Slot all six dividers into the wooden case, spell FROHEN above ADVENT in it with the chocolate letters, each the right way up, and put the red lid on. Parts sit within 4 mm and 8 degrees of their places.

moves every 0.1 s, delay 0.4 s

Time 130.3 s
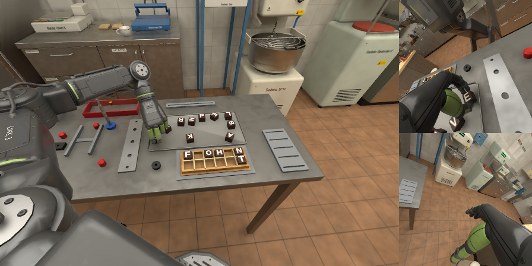C547 R632536267500600500544500590096t515488623i521606624m504606625r487607622l472604602e625537187 L457614352500600500455500589025t515473624i524433625m507434625r490459563l479461557e404559320 E527547

L516483495500481501500
L521485494500475502500
L525487493500469502500r499499499l500499499
L528489492500466502500
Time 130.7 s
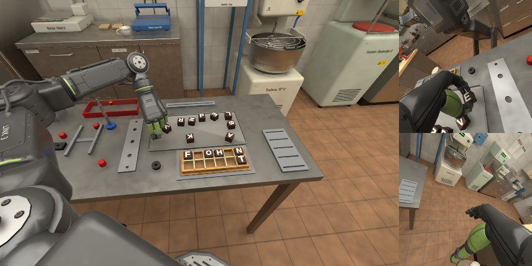C547 R632536267500600500544500590096t515488623i521606624m504606625r487607622l472604602e625537187 L459607352499600500450500587025t515473624i524433625m507434625r490460560l479461554e403558320 E527547

L529491492500465502500e491494493
L529492492500464502500e492493495
L529494492499464501500
L529495492498464501500
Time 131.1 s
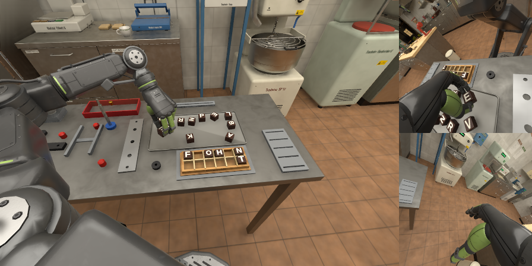C547 R632536267500600500544500590096t515488623i521606624m504606625r487607622l472604602e625537187 L469602350496600499420498560025t515473624i524433625m507434625r490458558l478459552e400557318 E527547

L529496493498464501500
L529497493498464501500
L528498492498464501500
L528499492497464501500
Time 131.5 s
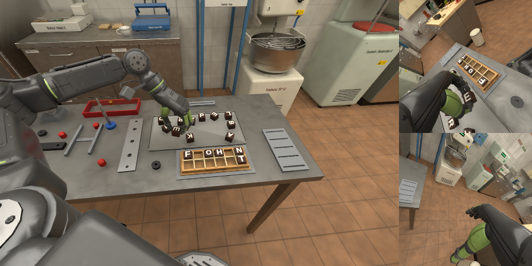C547 R632535267500600500544500590096t515488623i521606624m504606625r487607622l472604602e625536187 L481599347494600496401495511025t515473624i524433625m507434625r490458558l478459552e398554316 E527547

L528499493497464500500e522493517
L528500493498464500500
L528501493498464499500
L528503492497463499500
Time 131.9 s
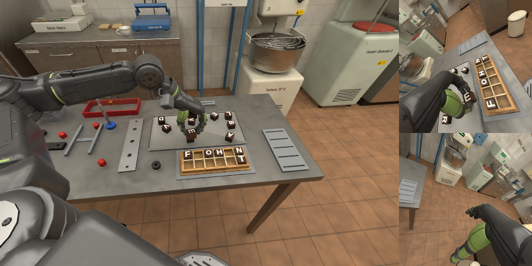C547 R632535267500600500544500590096t515488623i521606624m504606625r487607622l472604602e625536187 L494598344496599490409492459025t515473624i524433625m507434625r490458558l478459552e401553318 E527547

L528504492497463499500
L527505493498465499500e549497520
L524507493498468498500e547498515
L521508493498471498500e543501511
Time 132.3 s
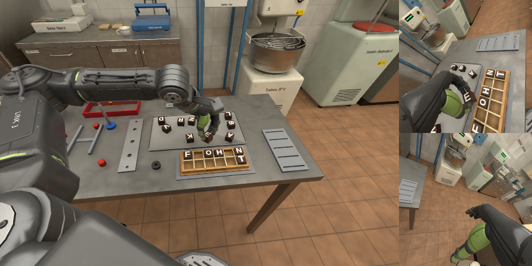C547 R632536267500600500544500590096t515488623i521606624m504606625r487607622l472604602e625537187 L507599341502599486443489418025t515473624i524433625m507434625r490458558l478459552e412551327 E527547

L516510495499478499500e536503507
L511511497499485499500
L504509498500492499500
L500505499500497500500t501494499m499504498
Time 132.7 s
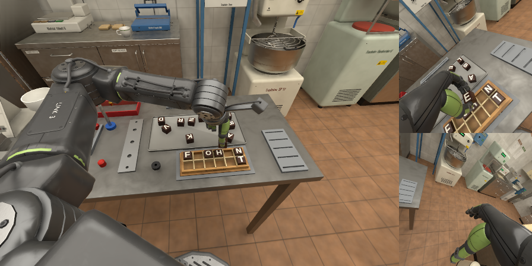C547 R632536267500600500544500590096t515488623i521606624m504606625r487607622l472604602e625537187 L519602338512598486489487401025t515473624i524433625m507434625r490458558l478459552e433550335 E527547

hold
hold
hold
hold
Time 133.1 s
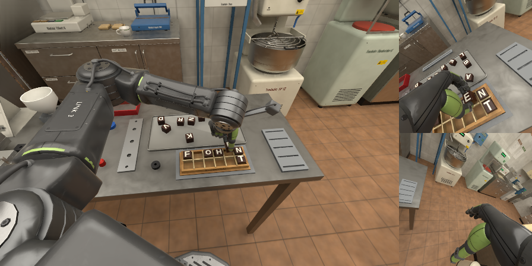C547 R632535266500600500544500590096t515488623i521606624m504606625r487607622l472604602e624536187 L523606337515598488509487401025t515473624i524433625m507434625r490458558l478459552e444552337 E527547

hold
hold
L499503499500501500500
L499507499501502500500
L499507499
